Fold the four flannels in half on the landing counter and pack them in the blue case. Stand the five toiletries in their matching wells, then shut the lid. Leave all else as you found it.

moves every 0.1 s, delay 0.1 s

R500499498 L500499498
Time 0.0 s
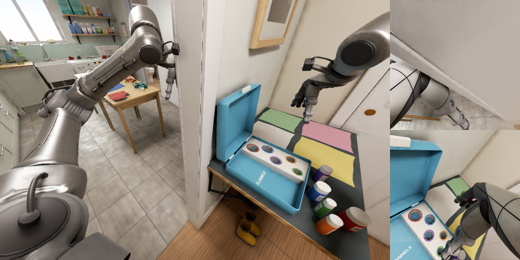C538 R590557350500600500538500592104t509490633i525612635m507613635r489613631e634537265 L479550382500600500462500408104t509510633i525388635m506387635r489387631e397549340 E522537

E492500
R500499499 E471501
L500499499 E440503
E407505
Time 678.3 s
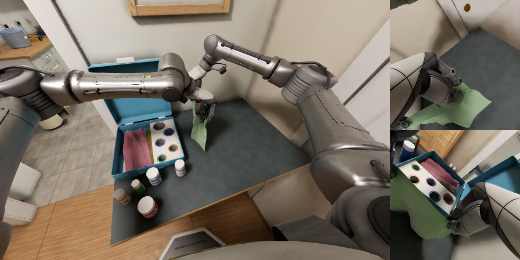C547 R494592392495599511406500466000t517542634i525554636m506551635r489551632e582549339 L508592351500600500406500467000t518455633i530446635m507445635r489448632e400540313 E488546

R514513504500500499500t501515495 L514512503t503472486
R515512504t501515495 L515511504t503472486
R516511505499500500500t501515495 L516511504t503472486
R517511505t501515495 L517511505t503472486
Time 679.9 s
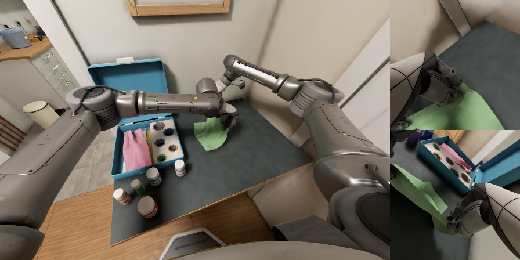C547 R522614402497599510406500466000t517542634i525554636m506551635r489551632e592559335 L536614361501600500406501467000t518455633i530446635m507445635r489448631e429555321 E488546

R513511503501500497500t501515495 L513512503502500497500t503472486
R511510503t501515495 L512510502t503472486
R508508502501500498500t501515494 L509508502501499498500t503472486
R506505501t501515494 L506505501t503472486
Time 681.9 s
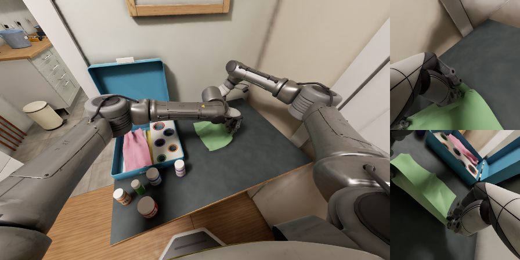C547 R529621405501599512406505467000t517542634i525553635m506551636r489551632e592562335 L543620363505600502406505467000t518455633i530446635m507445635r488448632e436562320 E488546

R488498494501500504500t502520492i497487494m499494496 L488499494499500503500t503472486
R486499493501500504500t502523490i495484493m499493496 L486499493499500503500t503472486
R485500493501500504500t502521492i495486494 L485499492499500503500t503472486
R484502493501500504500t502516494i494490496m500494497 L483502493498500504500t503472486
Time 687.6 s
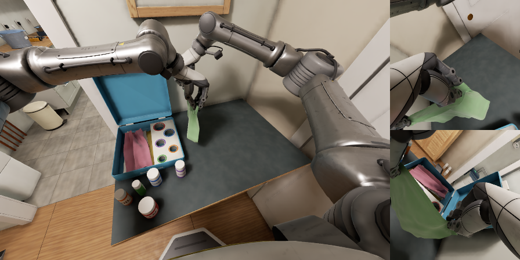C547 R485573388492598520406500466000t517542634i526553635m507551636r489551632e580541340 L499572348500600499406500466000t518455633i530446635m507445635r489448631e393531308 E488546

Rt501515495 Lt503472486
Rt501515495 Lt503472486
Rt501515495 Lt503472486
Rt501515495 Lt503472486
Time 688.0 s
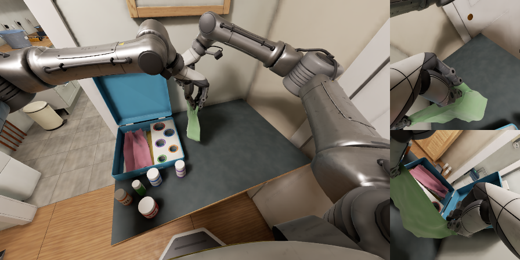C547 R485573388492598520406500466000t517542634i526553635m507551636r489551632e580541340 L499572348500600499406499466000t518455633i530446635m507445635r489448631e393531308 E488546

Rt501515495 Lt503472486
Rt501515495 Lt503472486
Rt501515495 Lt503472486
Rt501515495 Lt503472486
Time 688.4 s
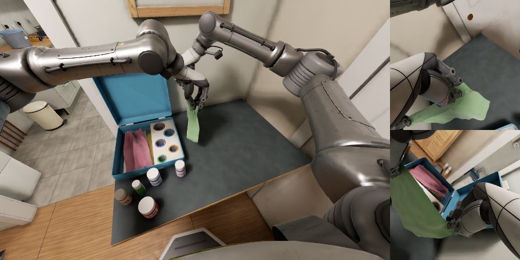C547 R485573388492598520406500466000t517542634i526553635m507551636r489551632e580541340 L499572348500600499406499466000t518455633i530446635m507445635r489448631e393531308 E488546

Rt501515495 Lt503472486
Rt501515495 Lt503472486
Rt501515495 Lt503472486
Rt501515495 Lt503472486
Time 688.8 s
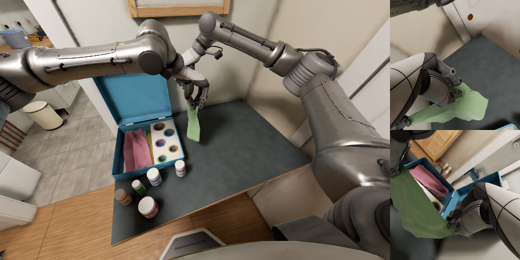C547 R485573388492598520406500466000t517542634i526553635m507551636r489551632e580541340 L499572348500600499406499466000t518455633i530446635m507445635r489448631e393531308 E488546

Rt501515495 Lt503472486
Rt501515495 Lt503472486
Rt501515495 Lt503472486
Rt501515495 Lt503472486
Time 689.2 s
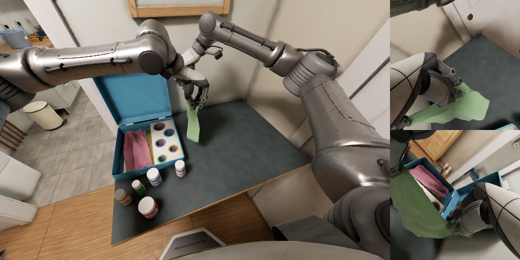C547 R485573388492598520406500466000t517542634i526553635m507551636r489551632e580541340 L499572348500600499406499466000t518455633i530446635m507445635r489448631e393531308 E488546

Rt501515495 Lt503472486
Rt501515495 Lt503472486
Rt501515495 Lt503472486
Rt501515495 Lt503472486
R499499499t501515495 L499499498501500500500t503472486
R498498498t501515495 L498500498t503472486
R497497498t501515495 L497502497501500500500t503472486
R496496498t501515495 L497502496t503472486
R495495497t501515495 L496503496502500500500t503472486
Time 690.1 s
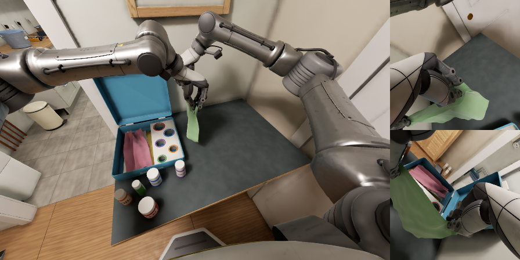C547 R484572388492598520406500466000t517542634i526553635m507551636r489551632e580541340 L498573348500600500406500466000t518455633i530446635m507445635r489448631e392531308 E488546

R495495497501500500500t501515495 L496503496t503472486
R496496497t501515495 L496503496502500500500t503472486
R496496497t501515495 L497503496t503472486
R497497497t501515495 L497502497t503472486
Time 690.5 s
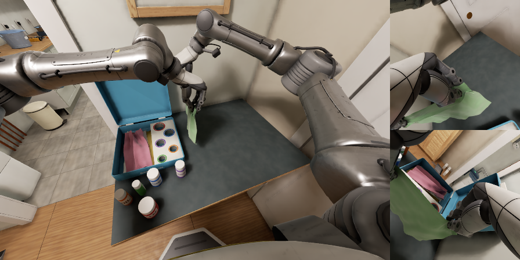C547 R482571388492598521406500466000t517542634i526553635m507551636r489551632e579540340 L496575347500600503406501466000t518455633i530446635m507445635r489448631e390532307 E488546

R498498498t501515495 L498501498t503472486
Rt501515495 L499500498501500501500t503472486
Rt501515495 Lt503472486
Rt501515495 L500499498500500500500t503472486
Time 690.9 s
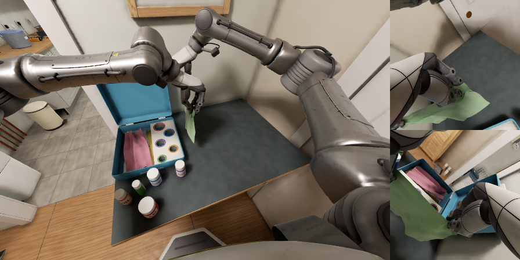C547 R482570387492598521406500466000t517542634i526553635m507551636r489551632e578539340 L496575347499600504406500466000t518455633i530446635m507445635r489448631e390533307 E488546

Rt501515495 Lt503472486
Rt501515495 Lt503472486
Rt501515495 Lt503472486
Rt501515495 Lt503472486
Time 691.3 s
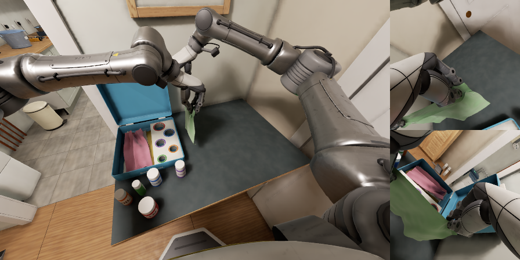C547 R482570387492598521406500466000t517542634i526553635m507551636r489551632e578539340 L496575347499600504406500466000t518455633i530446635m507445635r489448631e390533307 E488546

Rt501515495 Lt503472486
Rt501515495 Lt503472486
Rt501515495 Lt503472486
Rt501515495 Lt503472486
Rt501515495 Lt503472486
Rt501515495 Lt503472486
Rt501515495 Lt503472486
Rt501515495 Lt503472486
R499498498t501515495 L499499498t503472486
R496498497501500500500t501515495 L496499497t503472486
R491499496t501515495 L492499495t503472486
R486499494501500500500t501515495 L488499494t503472486
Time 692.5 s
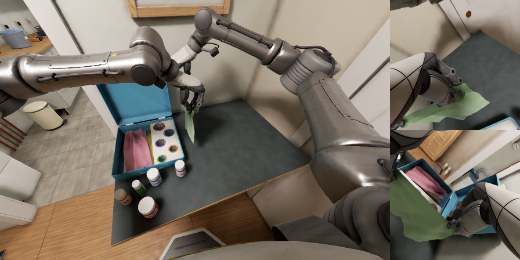C547 R480570387492597521406500466000t517542634i526553635m507551636r489551632e578539340 L494575346499600504406500466000t518455633i530446635m507445635r489448631e389533306 E488546

R482499492502500500500t501515495 L484499493t503472486
R479498491t501515495 L480499491t503472486
R477498490502500501500t501515495 L478498490t503472486
R476498490502500501500t501515495 L477498490t503472486
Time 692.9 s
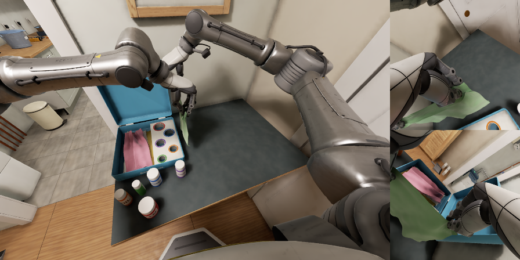C547 R472570384492597523406501466000t517542634i526553635m507551636r489551632e573539341 L487575343499600504406501466000t518455633i530446635m507445635r489448631e383533302 E488546

R476499490502501501500t501515495e483496503 L478499491t503472486
R476499490502501501500t501515495e482497503 L478499490t503472486
R477499490502500501500t501515495e482500503 L478499490t503472486
R477499490t501515495 L478499491t503472486
